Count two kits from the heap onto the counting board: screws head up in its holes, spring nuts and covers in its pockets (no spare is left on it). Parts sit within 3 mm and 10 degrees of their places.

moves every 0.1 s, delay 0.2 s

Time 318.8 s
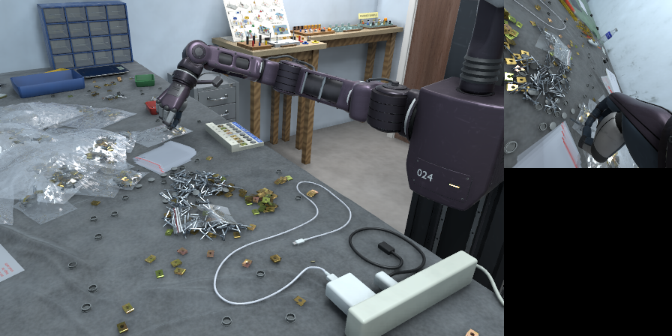C526 R450597512469594512465500406000t515533590i516545591m506538554r492536547l481535544e533571536

R515500557506499516500
R514500557505499516500e531513515
R514500557505498516500e528516512
R514501556505498516500e525518509
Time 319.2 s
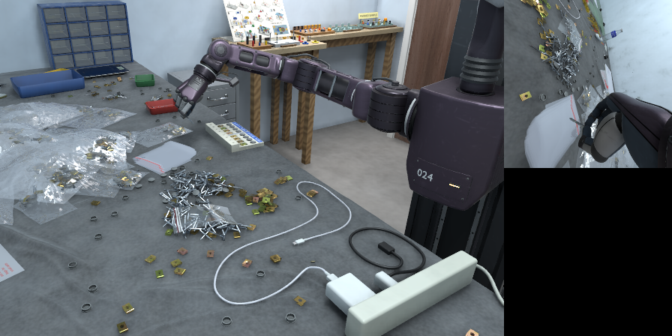C526 R455596534450584518466500406000t515533590i516545591m506538554r492536547l481535544e547573544

R514501556506499516500
R514505556506499516500
R514509553506499516500
R511518543506499517500
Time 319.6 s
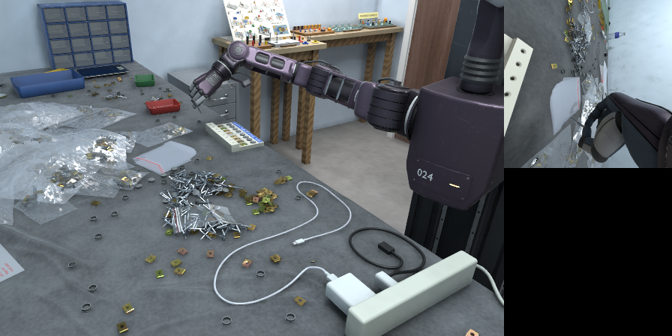C526 R460597556433571523468500405000t515533590i516545591m506538554r492536547l481535544e555580547

R508525528505499516500
R504527515504499511500
R502523506502499506500
R501517501
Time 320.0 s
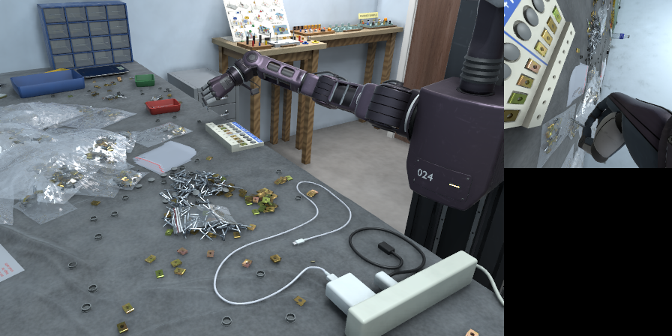C526 R463603569421556525469500405000t515533590i516545591m506538554r492536547l481535544e560589547

R500512499
R500506499
hold
hold
